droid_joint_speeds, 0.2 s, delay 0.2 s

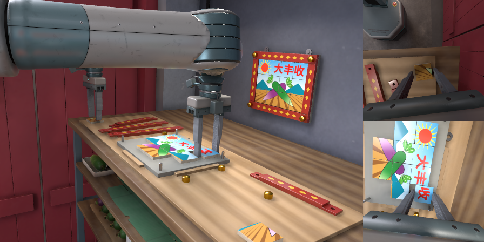R joints 92 12 -102 74 -86 80 -33, 687 -16 36, 0 0 -100, 100 8 0, 57. L joints 101 82 -111 110 88 -80 -142, 473 533 35, 0 0 -100, -18 98 0, 68. Torso joints 633. Base. Camera 190 -777 350, 46 86 -24, 89 -46 4

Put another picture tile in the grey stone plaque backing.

[0.00, 0.01, 0.00, 0.00, 0.00, 0.00, 0.00, 0.44, -0.01, -0.01, 0.00, -0.02, 0.01, 0.01, -0.01, 0.61, 0.000, 0.000, 0.000, 0.00]
